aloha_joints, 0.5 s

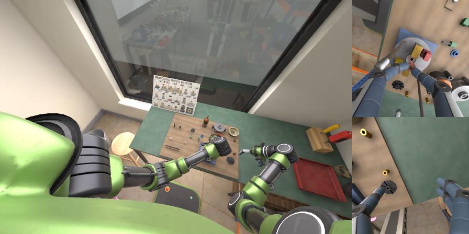R joints 32 6 98 39 -111 85, 454 -386 109, -1 -3 -100, -26 -96 3, 108, tips 0 -63 145, 12 62 146, -12 62 146. L joints -51 12 93 -34 -86 -113, 436 -132 126, 0 -9 -100, 95 31 -3, 27, tips 0 10 146, 12 -11 147, -12 -57 147. Torso joints 767. Base. Camera 102 19 912, 54 17 -82, 29 -96 0
[-0.888, 0.210, 1.621, -0.590, -1.500, -1.965, 0.22, 0.000, 0.010, 0.146, 0.012, -0.011, 0.147, -0.012, -0.057, 0.147, 0.567, 0.111, 1.702, 0.689, -1.943, 1.484, 0.85, 0.000, -0.063, 0.145, 0.012, 0.062, 0.146, -0.012, 0.062, 0.146, 0.767, 0.000, 0.000, 0.000]

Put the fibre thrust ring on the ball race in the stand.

[-0.887, 0.200, 1.553, -0.592, -1.431, -1.919, 0.10, 0.000, 0.007, 0.145, 0.012, -0.008, 0.145, -0.012, -0.057, 0.147, 0.568, 0.111, 1.702, 0.689, -1.943, 1.484, 0.86, 0.000, -0.063, 0.146, 0.012, 0.062, 0.147, -0.012, 0.062, 0.147, 0.767, 0.000, 0.000, 0.000]
